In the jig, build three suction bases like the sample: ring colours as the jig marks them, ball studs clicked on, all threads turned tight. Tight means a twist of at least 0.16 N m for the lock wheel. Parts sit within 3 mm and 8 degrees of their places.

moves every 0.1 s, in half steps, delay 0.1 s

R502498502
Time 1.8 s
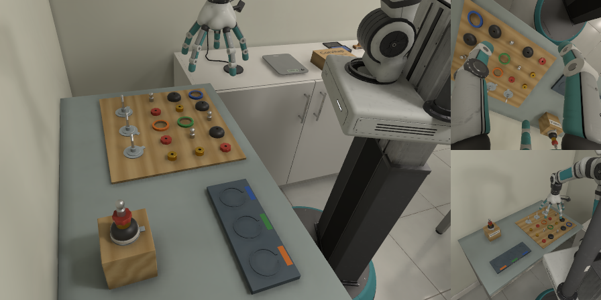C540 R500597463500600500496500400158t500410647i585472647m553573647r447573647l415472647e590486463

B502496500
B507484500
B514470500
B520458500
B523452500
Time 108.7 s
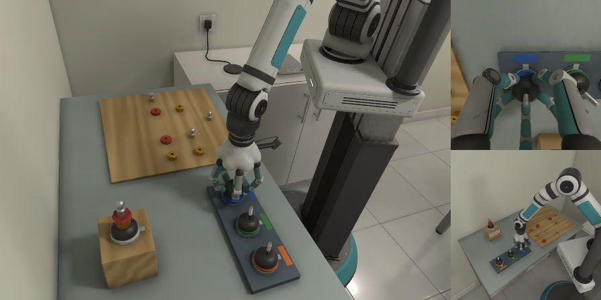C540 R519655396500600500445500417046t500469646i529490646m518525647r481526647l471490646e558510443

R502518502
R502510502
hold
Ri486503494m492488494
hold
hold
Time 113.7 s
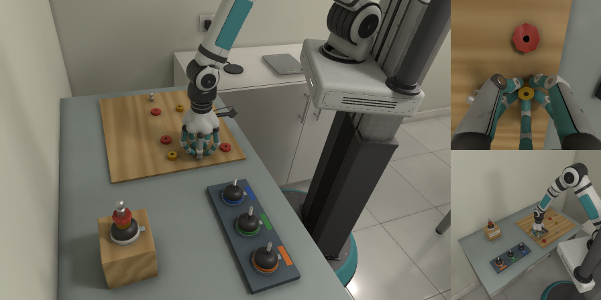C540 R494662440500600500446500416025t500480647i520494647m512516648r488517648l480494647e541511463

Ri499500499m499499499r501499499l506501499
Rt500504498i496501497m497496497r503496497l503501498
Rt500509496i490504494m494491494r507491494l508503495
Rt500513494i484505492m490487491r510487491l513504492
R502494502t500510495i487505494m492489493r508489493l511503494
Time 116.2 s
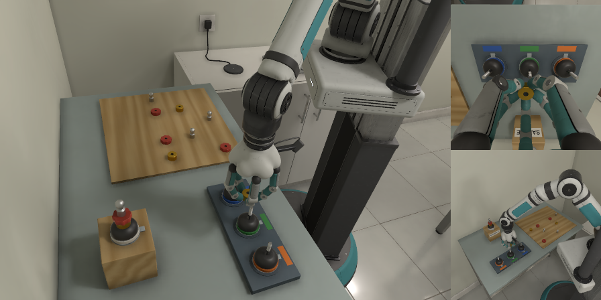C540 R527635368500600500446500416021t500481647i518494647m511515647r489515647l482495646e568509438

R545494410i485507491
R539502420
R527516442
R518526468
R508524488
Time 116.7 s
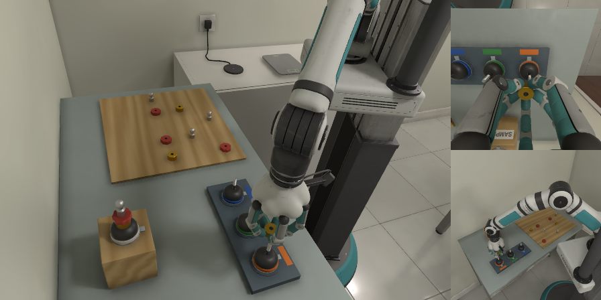C540 R536638350500600501445501416022t500481647i518494647m511515647r488515647l482495646e570518428

R504516498
hold
hold
hold
R502500502
R502504502
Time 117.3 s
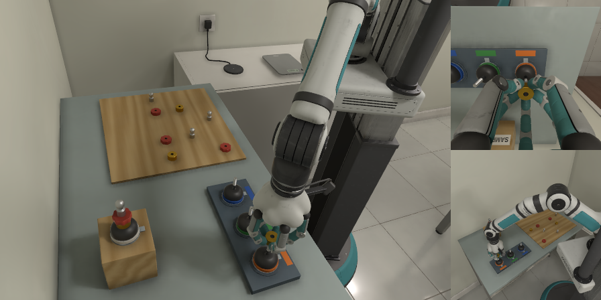C540 R537641349500600500446500416022t500481647i518494647m511515647r488515647l482495646e570520427

R502508502
R502510502
R502510502
R500510502
hold
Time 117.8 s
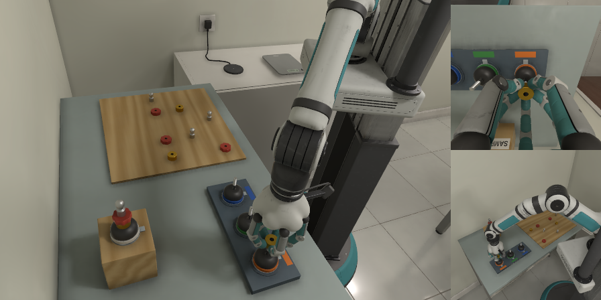C540 R537644349500600500446500416022t500481647i518494647m511515647r488515647l482495646e570521425

hold
R502498502
hold
R502500502
R502510502
R502524502t500513493i485508492m491485491r512486491
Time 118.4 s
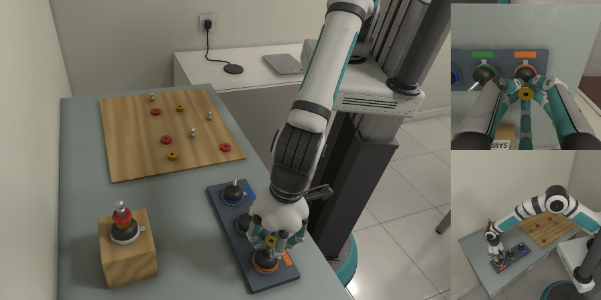C540 R537645349500600500446500416022t500481647i518494647m511515647r488515647l482495646e570522425

R500532504
R500530502
R500522502
R502514502
R502506502
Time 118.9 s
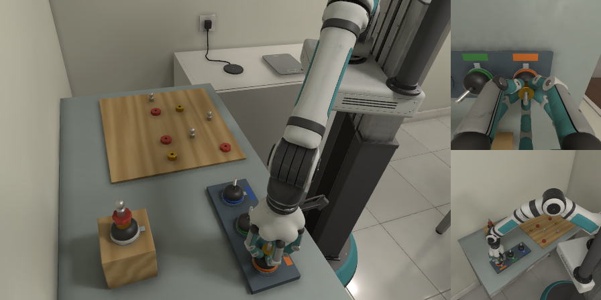C540 R537652349500600500446500416022t500482647i518494647m511515647r489516647l483495646e568526423

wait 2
Rt500506497i492504496m495492496r506492496l508502497
R502500502t500499500i499500500m500499500r500499500l501500500
R502498502i501500500m500501500r500501500l499500500
Rm501501500r500501500
Rt500500499i501500499r500501499l499500499
R502500504t500499499m501501499
Rt500495499i505499499m503504499r497504499l496498499
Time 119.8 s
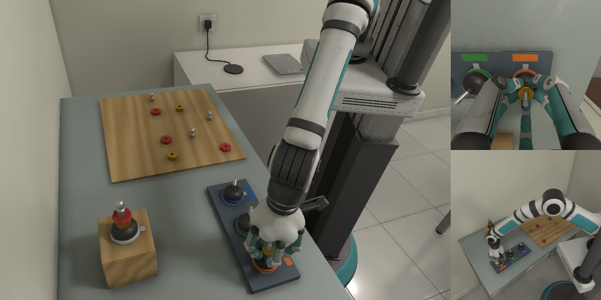C540 R537652349500600500446500416026t500479647i520494647m512517647r488518648l480495646e569526423

R500492502t500491500i509497500m506507499r495507499l492497500
R500470502t500490500i511497500m506508500r493509499l490496500
R500448502t500490500i510496500m506509500r494508500l489496501
R500430504m504506500
R496426510
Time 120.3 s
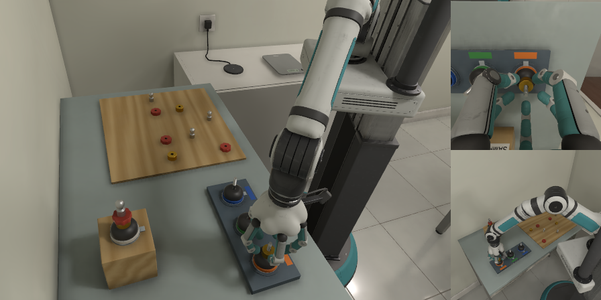C540 R536643349500600500446500416050t500467646i531490646m519526647r481527647l469490647e570521426

R482444528
R464470550
R449492571
R437504585
R433508593
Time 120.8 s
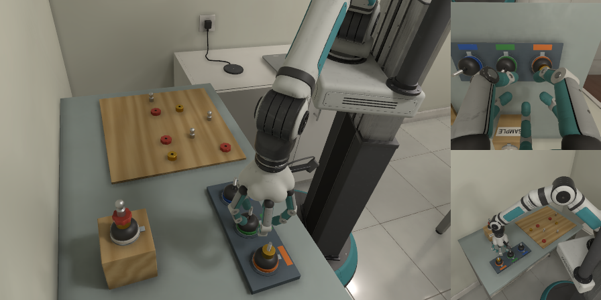C540 R526636363500600500446500416053t500466646i533489646m520528647r480528647l467490647e566512435

R433510593
R435510593
R435510593
R435510593502502502500
R433512593
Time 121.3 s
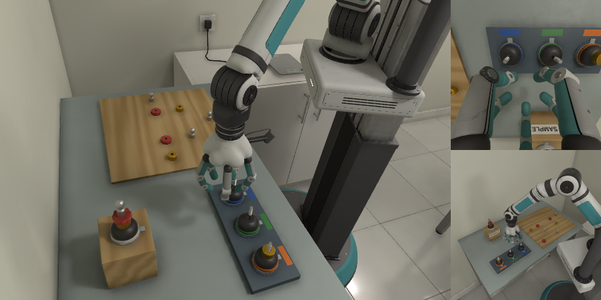C540 R507639388500600500445500416053t500466646i533489646m520528647r480528647l467490647e558509446

R433510591
R435510591
R435510591
R435510593
R435510593
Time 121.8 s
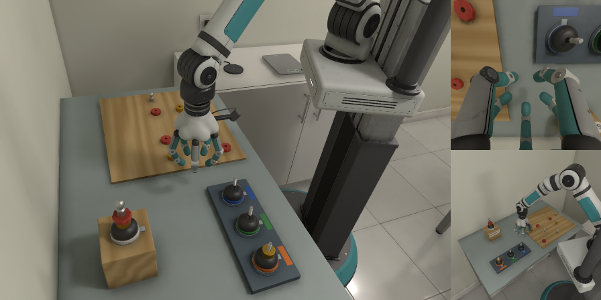C540 R489643412500600500445500417053t500466646i533489646m520528647r480528647l467490647e548509456

R437512591
R443518583
R451528568
R468536544
R486542524
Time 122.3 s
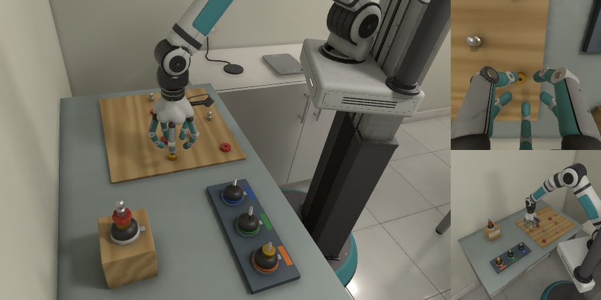C540 R475650431500600500445500417053t500466646i533489646m520528647r480528647l467490647e539514463

R496532508
R500518504
hold
hold
hold
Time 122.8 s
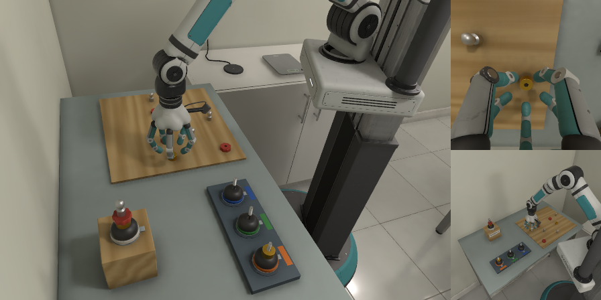C540 R474655433500600500445500417053t500466646i533489646m520528647r480528647l467490647e536517462

R502498500
hold
R502498500
R502498500
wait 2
R502512502t500501500i499501500m499499500r501498500l502500500
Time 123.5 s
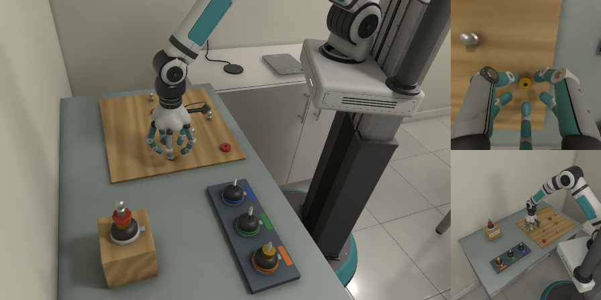C540 R474655432500600500445500417053t500466646i533489646m520528647r480528647l467490647e536517462

R502524502t500504500i496502500m497496500r503496500l505501500
R504528502
R504524502t500504500i496502500m497496500r503496500l505502500
R502516502t500504500i495501500m497496500r503495500l505502500
R502508502t500504500i495501500m497496500r503495500l505502500
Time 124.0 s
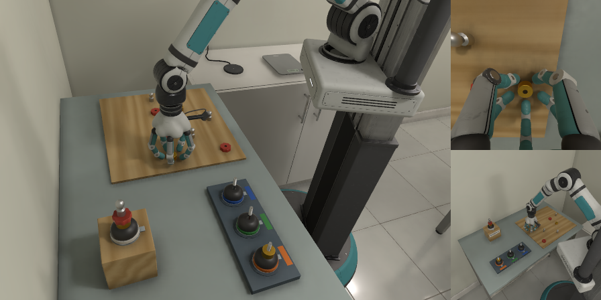C540 R474661432500600500445500417042t500471646i528491647m517523647r483523647l473491647e534521461

R502502502t500504500i495501500m497496500r503495500l506502500
Rt500504501i495502500m497496500r504495500l506502500
Rt500504501i495502500m497496500r504495500l506502500
Rt500505500i495502500m497496500r504495500l506502500
Rt500506500i495502500m497496500r504495500l506502500
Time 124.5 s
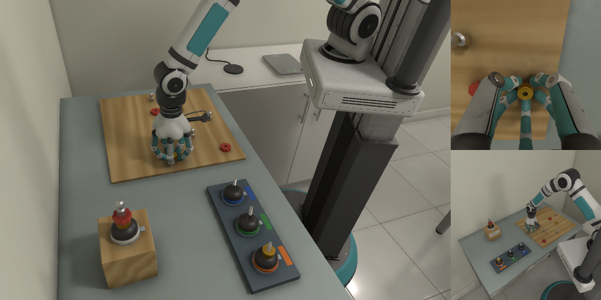C540 R474662432500600500445500417028t500477647i521493647m513518647r488516647l480494647e533521461

Rt500506500i495502500m497496500r504495500l506502500
Rt500501500i499500500m497495500r501499499l501500499
Rt500503499i496501499m499498499r503496498l504501498
Rt500507496i491503495m495494495r506491494l510503494
Rt500512494i485505492m492490492r510486491l516505491
R502496502t500513493i483506490m491487491r511484489l518506490
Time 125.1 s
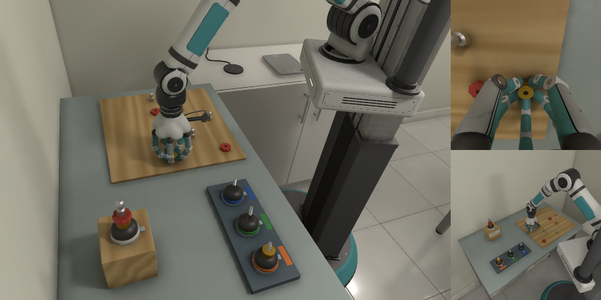C540 R474662432500600500445500417023t500480647i520494647m511515647r489515648l482495647e534521461

R502482502l518505490
R502464500
R508448496
R518440486
R536448464
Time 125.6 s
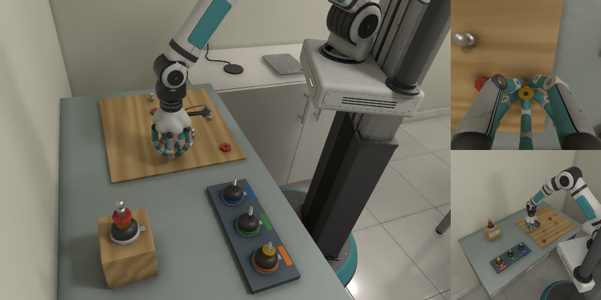C540 R475654431500600500445500417021t500480647i519494647m511515646r490515647l483495647e538515462

R553462443
R563472431
R567474427
R571476425
R571476423
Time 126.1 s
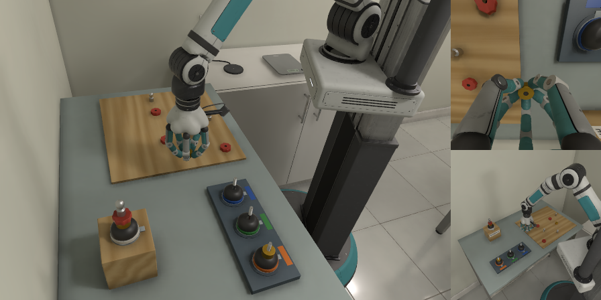C540 R490645414499600501445500417021t500480647i519494647m511515646r490515647l483495647e549508455

R571478423
R571478425
R571478425
R569476425
R569476423
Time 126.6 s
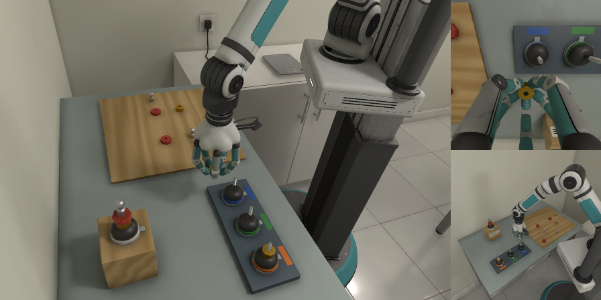C540 R509639393499600501445500417021t500480647i519494647m511515646r490515647l483495647e560506447

R571478425
R567484429
R557492439i485507491m491488492r510484490l517503491
R542508458
R526520476
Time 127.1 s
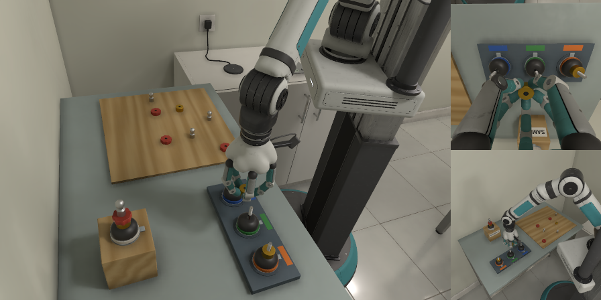C540 R525636374499600501445500417021t500480647i519494647m510515646r489515647l483495647e567508440

R512522490
R504514498
hold
hold
R500498502
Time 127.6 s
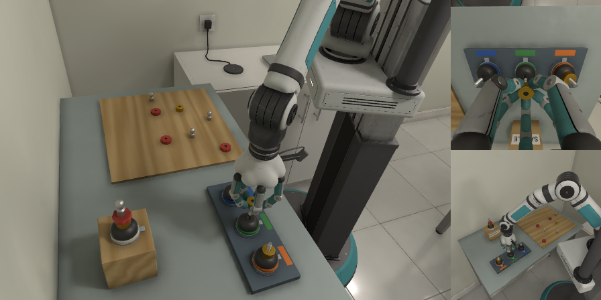C540 R528640372500600501445500417021t500480647i519494647m510515646r489515647l483495647e567510438

hold
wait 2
R502498504
hold
Ri485505492m492487492r510484490l517505491
hold
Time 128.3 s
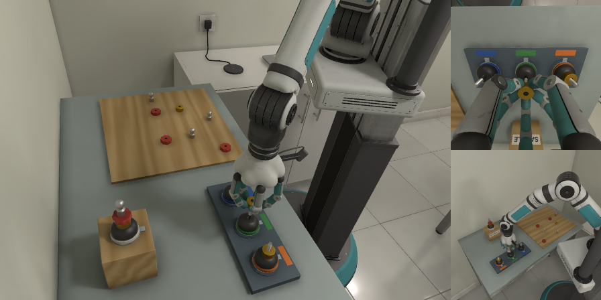C540 R528640372500600500445500417021t500480647i519494647m510515646r489515647l483495647e567510438

hold
R502500502
R502504504
R502508504
R502510502
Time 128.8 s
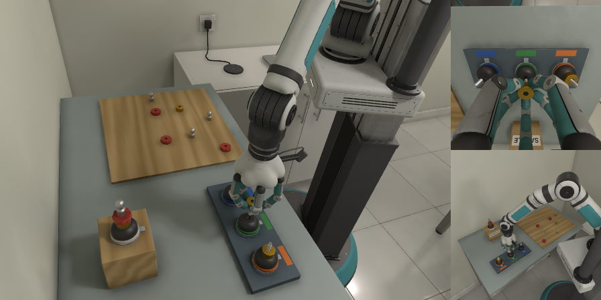C540 R528642373500600501445500417021t500480647i519494647m510515646r489515647l483495647e566510438

R502510502
R502510502
hold
hold
hold
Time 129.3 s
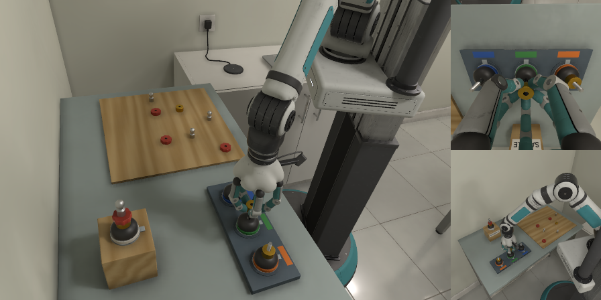C540 R528644373500600500445500417021t500480647i519494647m510515646r489515647l483495647e566511437

R502512502
R500526502
R500532502
R500528502
R502522502
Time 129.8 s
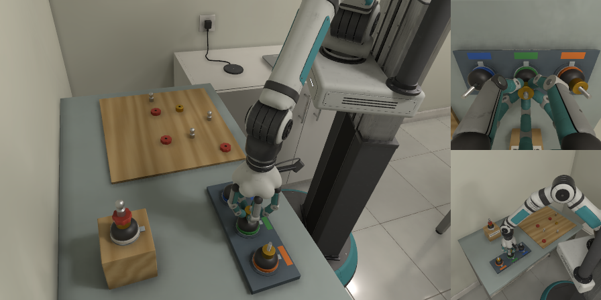C540 R528650373500600501445500417021t500480647i519494647m510515646r489515647l483495647e564515434

R502514502498500500500
R502506502
hold
hold
Rt500509496i488505494m494491494r507488493l513503493
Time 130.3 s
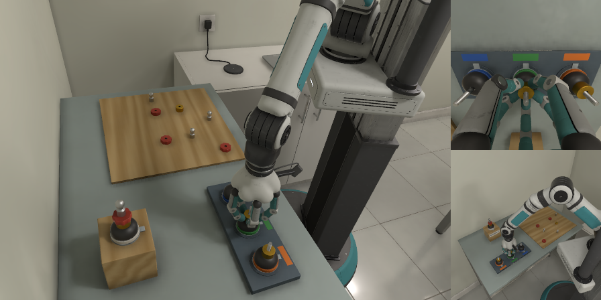C540 R528652372500600500445500417021t500480647i519494647m510515646r489515647l483495647e564515433

Rt500503499i496502498m498497498r503496498l505501498
R502498502t500499500i501500500m500501500r500501500l499500500
hold
Rt500499500m500501500r499500500l499500500
Ri501500500m501500500r499500500
Rt500497499i503499499m502502499r498502499l497499499
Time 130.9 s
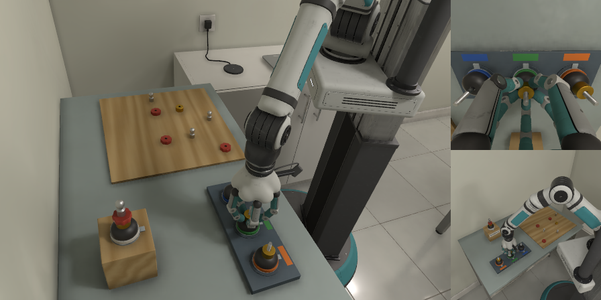C540 R528652372500600500445500417026t500478647i521493647m511517647r488517648l481495648e564515433

R502494502t500493499i507498499m504505499r495507499l492497499
R502474502t500490500i509497500m506508500r493509499l488495499
R502450502t500489500i510496500m507510501r493510500l488495500
R500432504r495507500
R498430510
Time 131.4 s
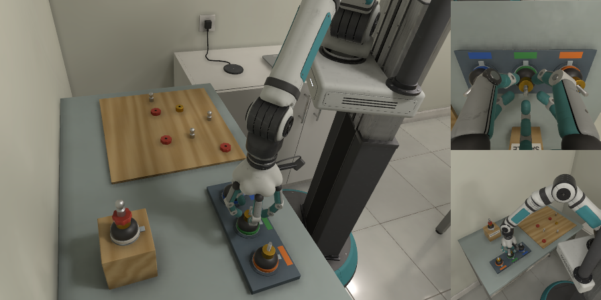C540 R528643373500600500445500417049t500466647i531490646m518526647r481526647l469490647e566511437

R488446528t500499500i502500500m502502500
R479468552
R469488576
R461500592
R457506598
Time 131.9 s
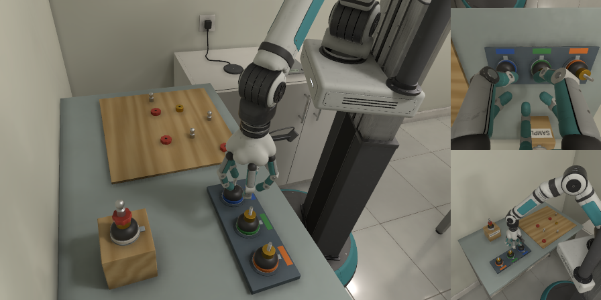C540 R521636388500600499445500417053t500465647i533490646m520528647r480528647l467489647e565503448

R457508600
R459510600
R457510600
R457508600
R459508600
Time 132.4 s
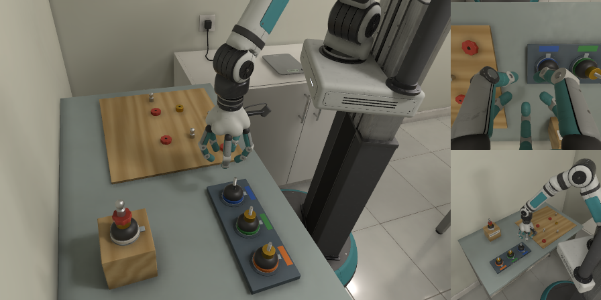C540 R509639414500600499445499417053t500465647i533490646m520528647r480528647l467489647e560500459

R459508600
R457508600
R459508602
R459508600
R459508600
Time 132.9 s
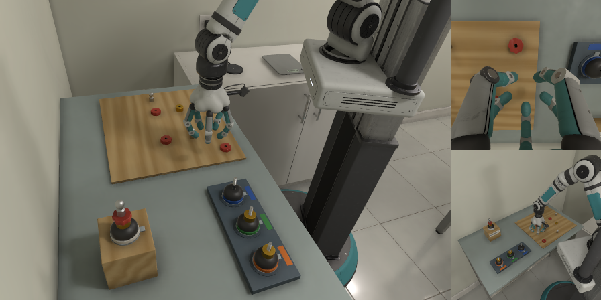C540 R497642441500600499445499417053t500465647i533490646m520528647r480528647l467489647e554499470

R459510600
R457508600
R457508600
R459508600
R459508600
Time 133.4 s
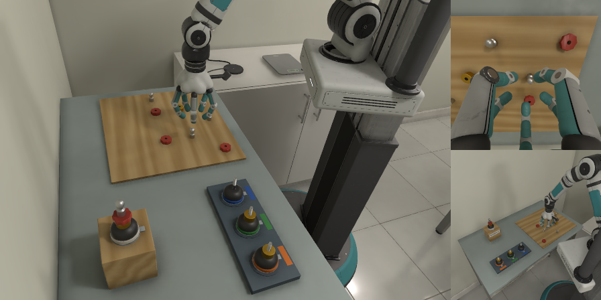C540 R485645468500600499445499417053t500465647i533490646m520528647r480528647l467489647e546501481

R457508598
R457510598
R461514594
R467520584
R477528560
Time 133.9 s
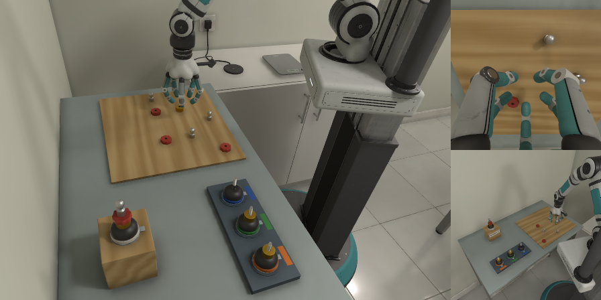C540 R474649493500600499445499417053t500465647i533490646m520528647r480528647l467489647e538507493

R486532534
R496526514
R500516504
hold
hold
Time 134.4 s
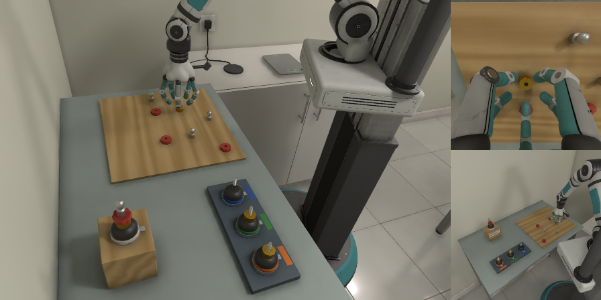C540 R472655498500600500445500417053t500465647i533490646m520528647r480528647l467489647e534511495

hold
hold
R504512502t500502500i499500500m499498500r501498500l502501500
R504526502t500505500i496501500m497496500r503496500l505502500
R502530502l505502500
R500524502t500505500i496501500m497496500r503496500l505502500
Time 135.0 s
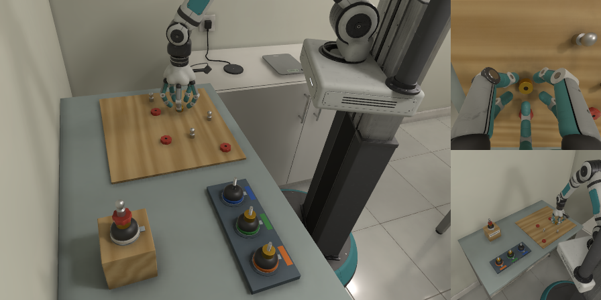C540 R472659498500600500445500417046t500469647i530490646m518525647r482525647l471490647e532514495

R502516502t500505500i496501500m497496500r503496500l505502500
R502508502t500505500i496501500m497496500r503496500l505502500
Rt500505500i496501500m497496500r503495500l506502500
R502500500t500505500i496501500m497496500r503495500l506502500
Rt500505500i496501500m497496500r504495500l506502500
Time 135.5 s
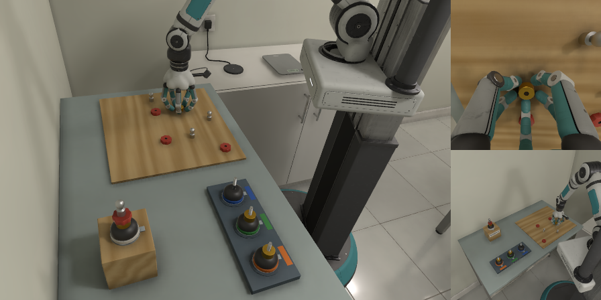C540 R472662498500600500445500417032t500476647i525492646m515520647r485519647l478493647e531515495

Rt500505500i496502500m497496500r504495500l506502500
Rt500505500i496502500m497495499r504495499l506502499
Rt500503500i496502500m497495499r502497499l506502499
Rt500500499i495501500m499499499r500499499l501500499
Rt500503498i498501499m497498498r503496498l504501498
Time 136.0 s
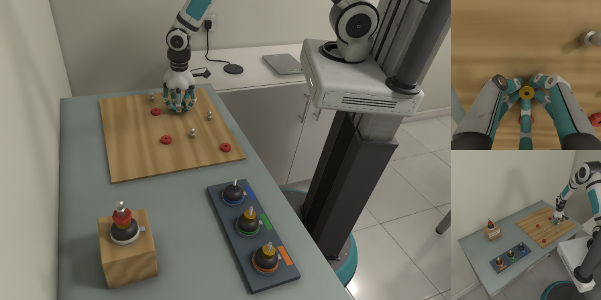C540 R472662498500600500445500417024t500480647i521493647m513516647r488516647l483495648e531515495

Rt500507496i493502496m494493495r506492495l510503495
Rt500511495i488504493m491488493r510487492l515504492
R502496502t500512495i486505492m490486492r511486491l517505491
R504482502
R506466498
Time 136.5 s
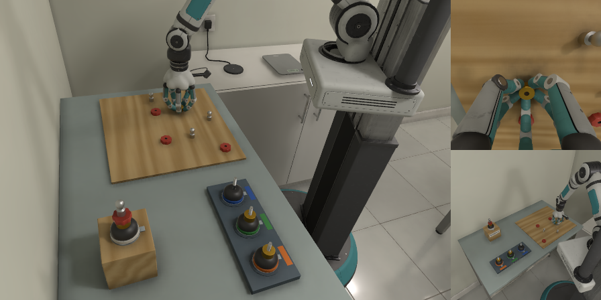C540 R472661498500600500445500417021t500482647i519493646m512515647r489514647l484496647e531515495

R512456480t500511494m490487491
R520456458
R531464434
R541474416
R545482408
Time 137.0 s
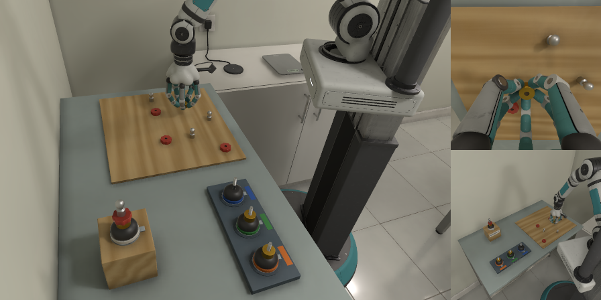C540 R478651484500600500445500417021t500482646i519493646m512515646r489515647l484496647e539506488

R545484406
R547484406
R547482406
R545482408i487506493r509487492l516503491
R545482408
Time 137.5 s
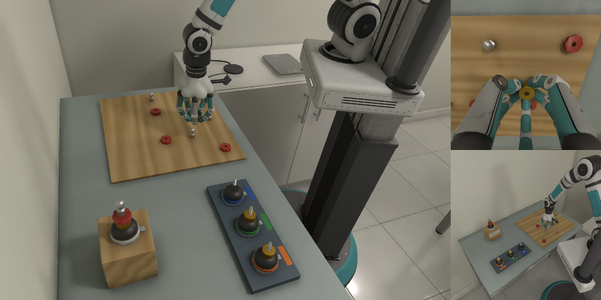C540 R490647458500600500445500417021t500482646i519493646m512515646r489515647l484496647e547502476

R545484408
R545484408
R545482408
R545482408
R545482406
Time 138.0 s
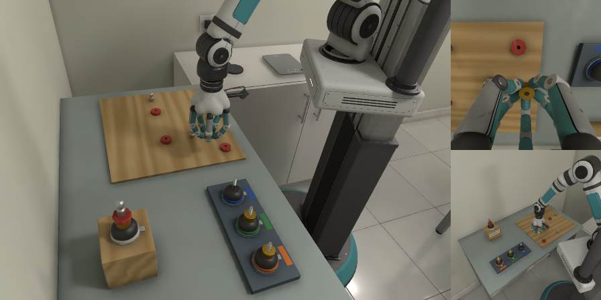C540 R502643432500600500445500417021t500482646i519494646m512515646r489514647l484495647e555499465

R547482406
R545482408
R545484408
R543486412
R541488420
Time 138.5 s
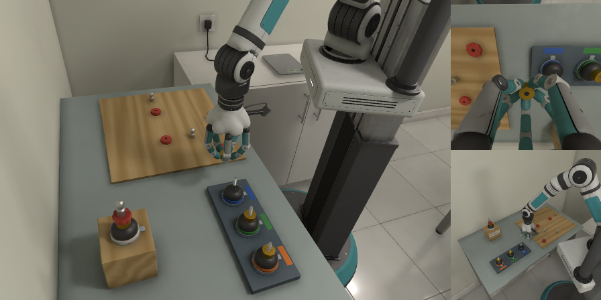C540 R514639407500600500445500417021t500482646i519494646m512515646r489514647l484495647e562500455

R531494438
R522504458
R512508478
R506508492
R504504500
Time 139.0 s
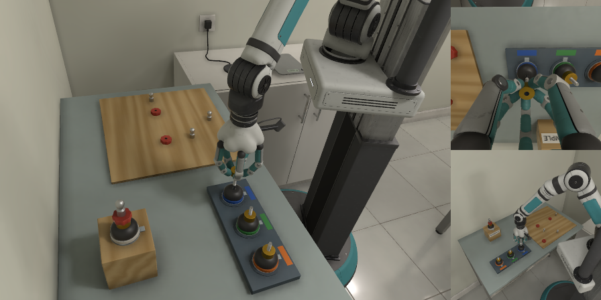C540 R519640396500600500445500417021t500482646i519494646m512515646r489514647l484495647e563503450

hold
R502498502
Ri487507493r510488492l516503491
hold
R500500502
R500504502
R502508502
R502510502
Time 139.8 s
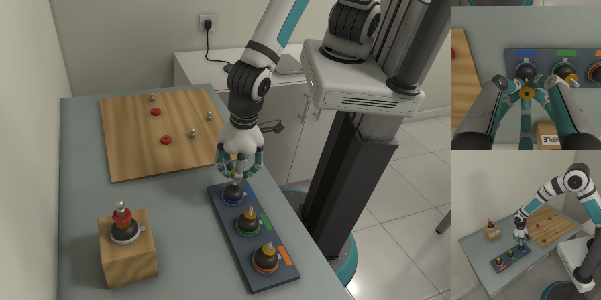C540 R519641396500600500445500417021t500482646i519494646m512516647r489515647l484495647e563503449

R502510502
R502510502
R502506502
hold
hold
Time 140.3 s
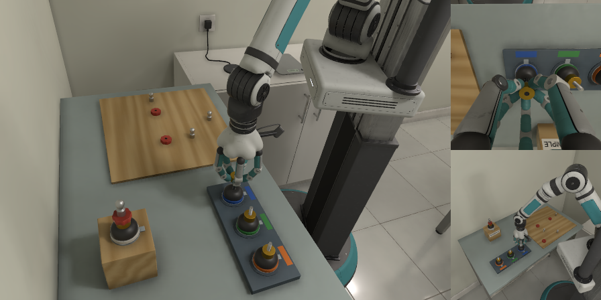C540 R519644396500600500445500417021t500482646i519494646m512516647r489515647l484495647e562504448

R502512504
R502524504
R502532502
R502530500
R502524502
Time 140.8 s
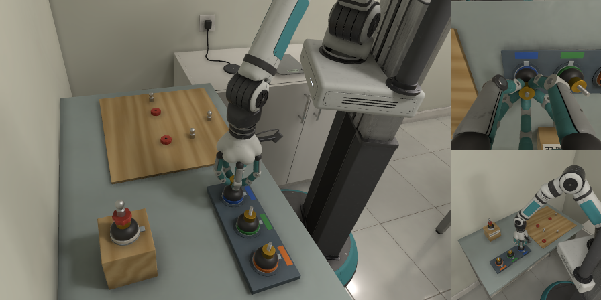C540 R519650396500600500445500417021t500482646i519494646m512516647r489515647l484495647e560508445

R502514502
R502506502
hold
hold
R502500502t500505498i493504497m495493496r506494496l508501496
